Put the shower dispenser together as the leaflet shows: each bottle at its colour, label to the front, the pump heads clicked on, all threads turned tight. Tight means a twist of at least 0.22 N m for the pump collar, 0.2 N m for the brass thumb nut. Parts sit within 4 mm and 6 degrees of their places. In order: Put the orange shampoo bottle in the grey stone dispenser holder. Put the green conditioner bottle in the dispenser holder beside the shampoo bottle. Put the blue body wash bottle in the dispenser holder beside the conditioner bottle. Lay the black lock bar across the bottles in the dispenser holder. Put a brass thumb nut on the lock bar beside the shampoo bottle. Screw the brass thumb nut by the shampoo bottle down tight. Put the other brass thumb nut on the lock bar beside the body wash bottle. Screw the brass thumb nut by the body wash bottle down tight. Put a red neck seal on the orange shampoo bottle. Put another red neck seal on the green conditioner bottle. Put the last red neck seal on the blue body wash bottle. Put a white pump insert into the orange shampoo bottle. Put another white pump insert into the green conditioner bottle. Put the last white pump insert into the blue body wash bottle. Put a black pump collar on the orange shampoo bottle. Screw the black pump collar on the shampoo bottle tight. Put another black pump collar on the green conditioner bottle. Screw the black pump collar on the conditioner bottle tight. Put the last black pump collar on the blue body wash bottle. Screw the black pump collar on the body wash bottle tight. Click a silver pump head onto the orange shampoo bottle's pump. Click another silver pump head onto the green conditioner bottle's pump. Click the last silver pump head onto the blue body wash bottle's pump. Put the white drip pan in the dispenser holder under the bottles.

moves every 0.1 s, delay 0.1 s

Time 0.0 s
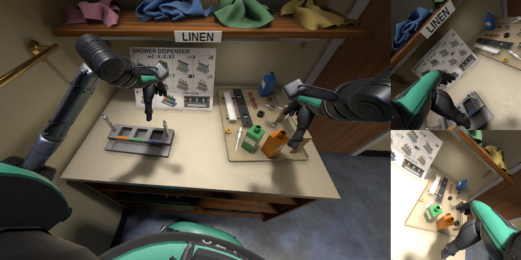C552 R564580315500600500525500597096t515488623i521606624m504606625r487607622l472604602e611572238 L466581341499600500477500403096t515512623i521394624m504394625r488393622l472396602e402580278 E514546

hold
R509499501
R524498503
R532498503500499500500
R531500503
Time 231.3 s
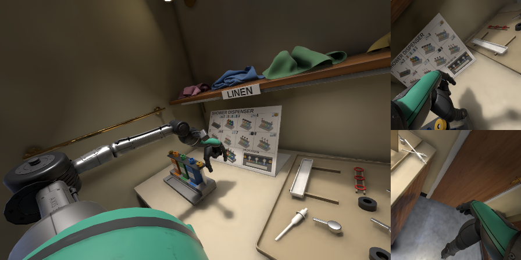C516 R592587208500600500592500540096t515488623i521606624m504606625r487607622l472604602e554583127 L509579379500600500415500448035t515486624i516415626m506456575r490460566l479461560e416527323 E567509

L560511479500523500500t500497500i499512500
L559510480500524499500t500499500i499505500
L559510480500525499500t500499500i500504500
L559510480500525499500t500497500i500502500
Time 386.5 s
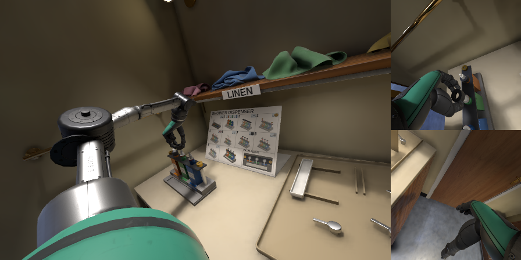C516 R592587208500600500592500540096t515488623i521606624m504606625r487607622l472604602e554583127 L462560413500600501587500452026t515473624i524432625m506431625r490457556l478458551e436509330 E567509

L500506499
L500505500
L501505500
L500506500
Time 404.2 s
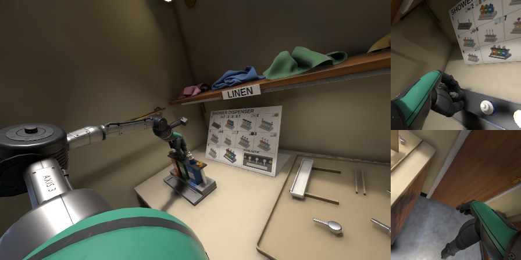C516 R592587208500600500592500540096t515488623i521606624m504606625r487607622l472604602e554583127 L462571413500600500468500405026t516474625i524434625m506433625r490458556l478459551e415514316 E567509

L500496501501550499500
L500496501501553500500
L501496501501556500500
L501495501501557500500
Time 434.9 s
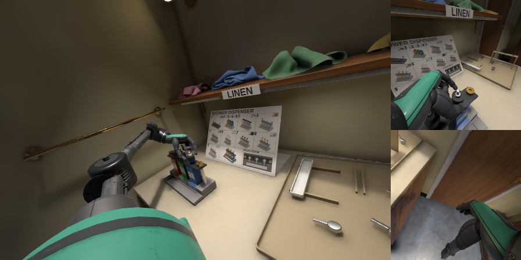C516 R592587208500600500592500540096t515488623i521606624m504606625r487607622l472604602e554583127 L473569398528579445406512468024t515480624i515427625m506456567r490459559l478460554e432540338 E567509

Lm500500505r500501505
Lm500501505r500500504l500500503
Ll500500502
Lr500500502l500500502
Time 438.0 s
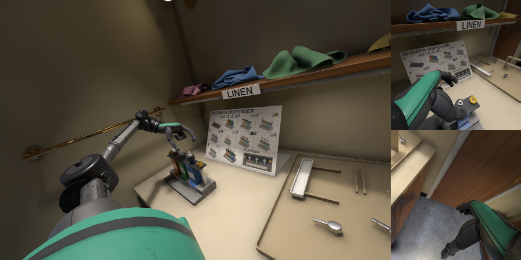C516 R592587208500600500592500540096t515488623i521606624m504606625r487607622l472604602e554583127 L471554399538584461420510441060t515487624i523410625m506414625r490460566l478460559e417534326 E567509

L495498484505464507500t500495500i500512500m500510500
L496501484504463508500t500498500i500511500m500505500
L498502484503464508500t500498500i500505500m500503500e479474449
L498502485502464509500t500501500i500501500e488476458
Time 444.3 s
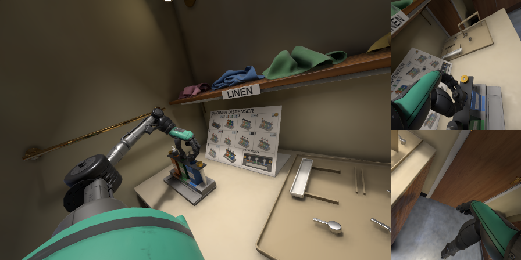C516 R592587208500600500592500540096t515488623i521606624m504606625r487607622l472604602e554583127 L473569398500600501410500544028t518474624i524431626m507431626r490457556l478458551e427538335 E567509

L500496500500495500500t499502500i500499500m500499500
L500497499499465501500t499502500i500499500m500499500
L499498499499447500500t499502500i500498500m500497500
L500499498499442499500t500504500i500497500m500496500
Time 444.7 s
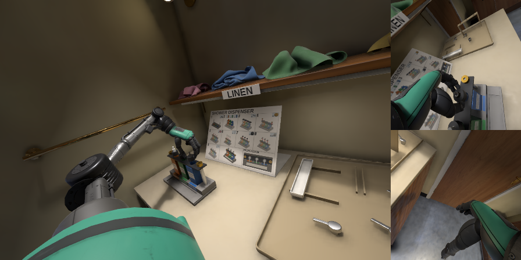C516 R592587208500600500592500540096t515488623i521606624m504606625r487607622l472604602e554583127 L473569399499600501400499508032t517476624i524429626m507430626r490457556l478458551e419536329 E567509

L500500499499441499500t499504500i500496500m500496500r500502504l500501504
L501500499499441499500t498503500r500501504l500501503
L501500499500443499500r500502507l501502505e486466468
L501499499500446499500r500501504l500500503
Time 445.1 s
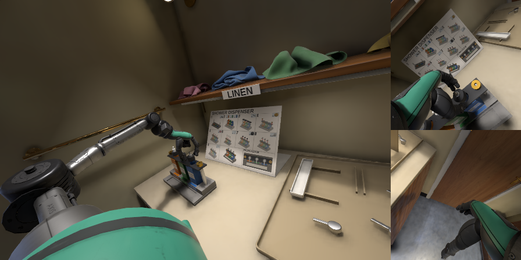C516 R592587208500600500592500540096t515488623i521606624m504606625r487607622l472604602e554583127 L473569398499600500426499433039t516480624i524425626m507426626r490459560l478460554e409525314 E567509

L501500499500448500500r500500503l500500503
L501500500500449500500r500500502l500500502
L501501500500448500500r500500502e522467503
L501501500500446500500r500500502l501500501e524481514
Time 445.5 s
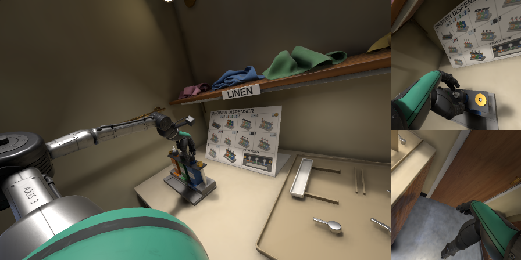C516 R592587208500600500592500540096t515488623i521606624m504606625r487607622l472604602e554583127 L473569398500600499488499401040t516480624i524425626m507426626r490459564l478460558e415508310 E567509

L500501500500443500500r500500502l501500501
L499500501500441501500r500501501
L500500500499441501500l500501501
L501501500499442500500
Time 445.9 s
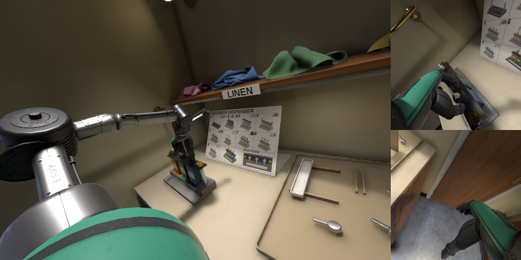C516 R592587208500600500592500540096t515488623i521606624m504606625r487607622l472604602e554583127 L473568398500600501563500422040t515480624i524425626m507426626r490460566l479461559e428504320 E567509

L500501500499443500500e541505531
L499501500498443500500
L499501499498442500500e547503524
L498502498498441500500e555495516
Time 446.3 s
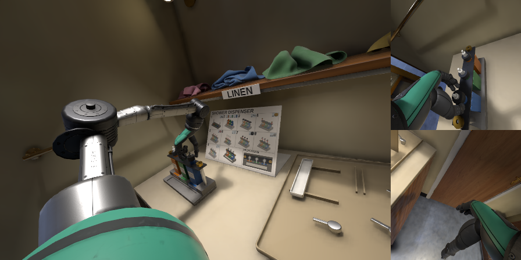C516 R592587208500600500592500540096t515488623i521606624m504606625r487607622l472604602e554583127 L473569398500600501600500501040t515480624i524425626m507426626r490460566l478461559e445506331 E567509

L499500499498441501500t500497500i500505499m500504499e560496512
L501499500499442500500t500495500i500507499m500506499e554508513
L501499501499446500500t499500500m500505500
L500499501499467499500i500504500m500504500
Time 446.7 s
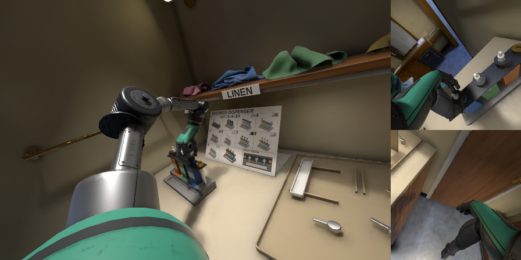C516 R592587208500600500592500540096t515488623i521606624m504606625r487607622l472604602e554583127 L473568398499600501576500565031t515478624i524431625m507431625r490460566l478461559e465508337 E567509

L498500500499489499500i500504500m500502500
Lt500499500i500499500m500501500
Lt501493499i499500500m499503499r500500499
Lt501486498i499503499m499506498r500500497l501499498
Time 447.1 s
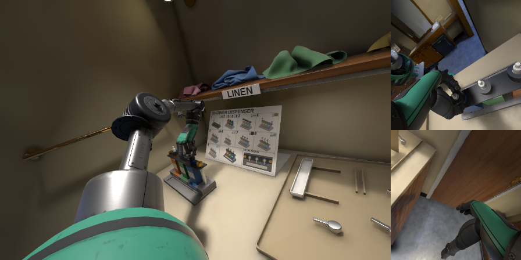C516 R592586208500600500592500540096t515488623i521606624m504606625r487607622l472604602e554583127 L473568398500600500569500572031t515478624i524433625m507432625r490460566l478461559e465510338 E567509

Lt501482496i499508498m499509497
Lt501487497i499506498m500508497r500500497l501499497
L500500500500512500500t501487497i499507499m500509498r500500497e499491494
L500500500501533500500t501486497r500500497l500500498
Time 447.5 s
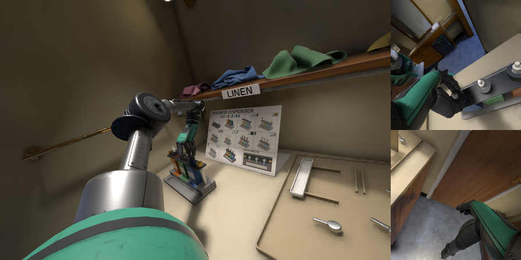C516 R592587208500600500592500540096t515488623i521606624m504606625r487607622l472604602e554583127 L473569398500600500573500569026t515475624i523434625m506433625r490460562l479460556e465509337 E567509

L500500499501550499500r500500497l500500498e484468479
L500500499501557499500t500485496m500509497r500500497l500500498
L499500499501557500500t500484496i499507498l500499498e464477477
L500500500501557500500r500499498l500499498e450491480
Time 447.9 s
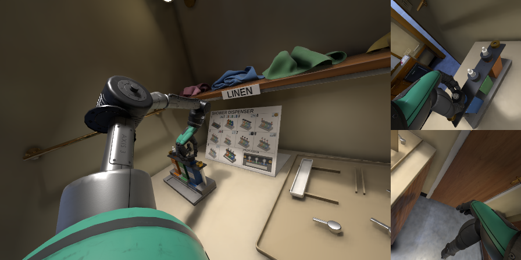C516 R592587208500600500592500540096t515488623i521606624m504606625r487607622l472604602e554583127 L473569398500600500600500502026t516476624i523435625m506434625r490460559l479460553e456498329 E567509

L500500500501557500500l500499498
L500500500501558500500
L500499499501557500500t499483495r499499499l500499499
L500499499501557500500
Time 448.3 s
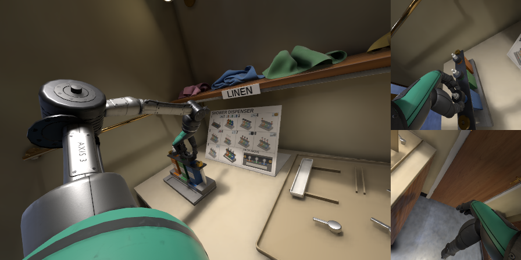C516 R592586208500600500592500540096t515488623i521606624m504606625r487607622l472604602e554583127 L473569398500600500571500429026t516475624i523435625m506434625r490459557l478459552e436496319 E567509

L500499500501557499500
L500499500500557499500t498484496r500498499
L499499500501556499500
L499498500501553499500
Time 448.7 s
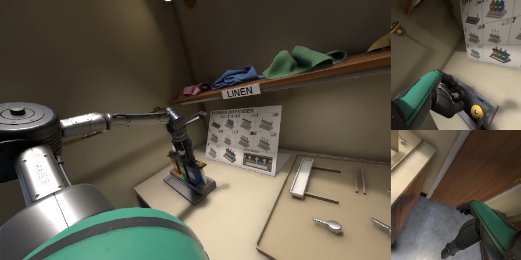C516 R592586208500600500592500540096t515488623i521606624m504606625r487607622l472604602e554583127 L473569398500600499499499400026t516475624i523435625m506434625r490457556l478458551e418503310 E567509

L499498500501550499500
L499497501501550499500
L499497501501550499500
L499497501500552499500
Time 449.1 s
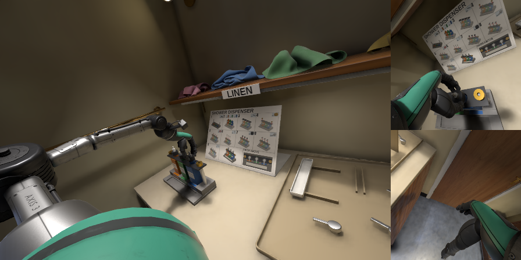C516 R592586208500600500592500540096t515488623i521606624m504606625r487607622l472604602e554583127 L473570398499600500428500430026t516475624i523435625m506433625r490457556l478458551e409521312 E567509

L498496501500555500500
L499496502501558499500
L499496502501558499500
L499496502500558499500t497484496
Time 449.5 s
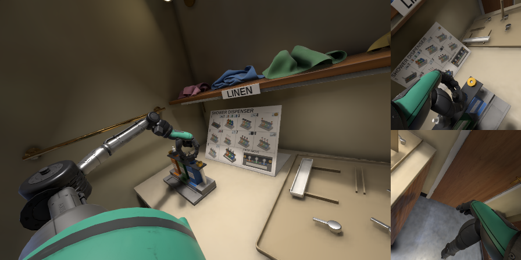C516 R592586208500600500592500540096t515488623i521606624m504606625r487607622l472604602e554583127 L473570398499600501400499502026t517475624i524434625m506433626r490457556l478458551e415534325 E567509

L499496501500555499500t496488497i499506498m500507497e547509540
L499497501499540499500t498496499i500503499m500503499
L499497500499519500500t500501500i500501500m500500499
L499497500499487501500t500502500i499500500m500499500
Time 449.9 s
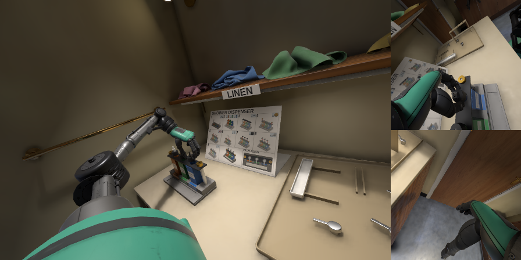C516 R592587208500600500592500540096t515488623i521606624m504606625r487607622l472604602e554583127 L473570398500600501411500546028t517475624i524432626m506432626r490457556l478458551e429538336 E567509

L499497500499460500500t499503500i499499500
L499498499499445500500t499503500m500498500
L499499499499441499500t499505500i500496499m500494500r500501501l500500501
L500500499499441499500t499503500i500494499r500503503l501502503
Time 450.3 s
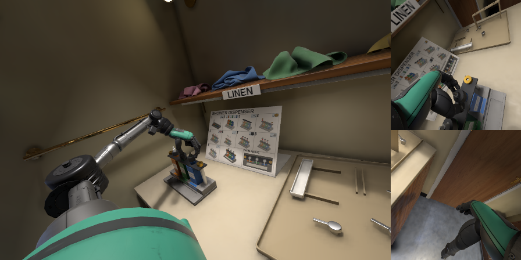C516 R592587208500600500592500540096t515488623i521606624m504606625r487607622l472604602e554583127 L474570399499600501401499483034t517479624i523430626m506429626r490457556l478458551e415532323 E567509

L500500499499441499500i500496500r500502506l501503504
L500500499499444499500r500501506l500501504
L500500499499447499500t499500500r500500503l500500503
L500500500500450500500r500500502l500500503
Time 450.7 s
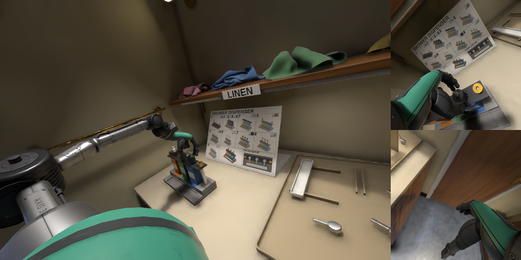C516 R592587208500600500592500540096t515488623i521606624m504606625r487607622l472604602e554583127 L473569398500600499441499419040t516481624i524426626m506426626r490459563l478460556e411516311 E567509

L500501500500451500500r500500502
L501501500500451500500e534457498
L501501499500448500500r500500502l501500501e524483512
L500500500500445500500r500500502e513510527
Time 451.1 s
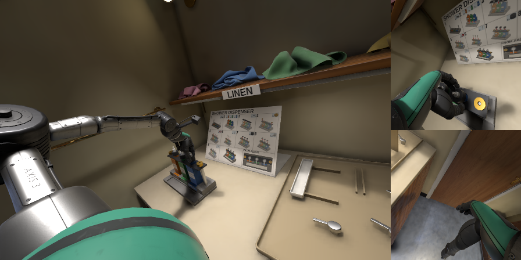C516 R592587208500600500592500540096t515488623i521606624m504606625r487607622l472604602e554583127 L473569398500600500506500400040t515481624i523426626m506426626r490460565l478460558e422499310 E567509

L499499502500443500500l500500501e516517535
L498500502499442500500
L499501500499442501500
L500500499499442501500e542505532
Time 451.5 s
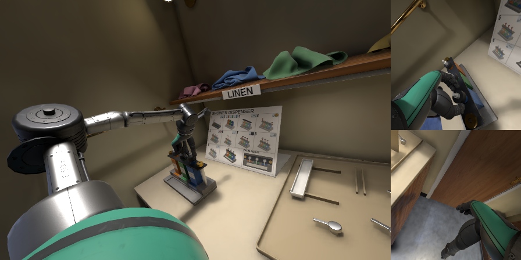C516 R592587208500600500592500540096t515488623i521606624m504606625r487607622l472604602e554583127 L473569399500600501575500434040t515481624i524426626m506426626r490460566l478460559e431504323 E567509

L500500499498442500500
L499501499498442500500e546505524
L498502499498441500500e555497517
L499501499498441501500t500498500i500503500m500503500e560496512
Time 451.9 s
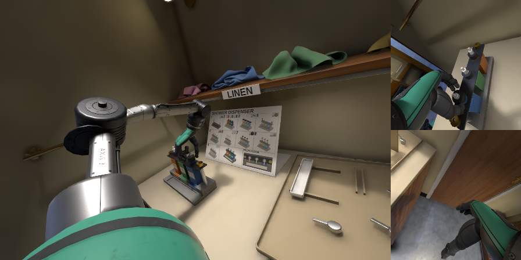C516 R592587208500600500592500540096t515488623i521606624m504606625r487607622l472604602e554583127 L473569398500600501598500520040t515481624i523426626m506426626r490460566l478460559e450505332 E567509

L501499500499442500500t500495500i500505500m500506500e552508514
L501499501499445500500i500505500e537520515
L499499501499464499500t500501500i500506500m500506500
L498500500500487499500i500506500m500505500
